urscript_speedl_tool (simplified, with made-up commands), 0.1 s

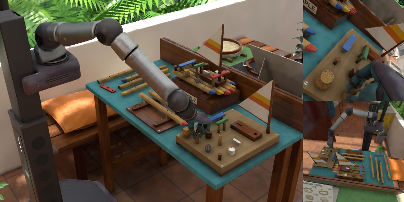R 159 896 1253, 0 100 0, 81 0 59, 6, tips 15 36 125, 24 55 125, 7 58 126, -10 40 65, -22 39 59. Base. Camera 986, -1 50 86, 100 3 0

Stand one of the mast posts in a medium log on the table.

speedl(in_tool([-0.004, -0.001, -0.015, 0.00, 0.00, 0.00]), a=5)
rq_move(255)
set_thumb([0.000, 0.000, 0.000])
set_index([-0.001, -0.013, -0.002])
set_middle([-0.008, -0.010, -0.008])
set_ring([0.000, -0.002, -0.013])
set_little([0.000, 0.000, 0.000])
set_base([0.000, 0.000, 0.00])
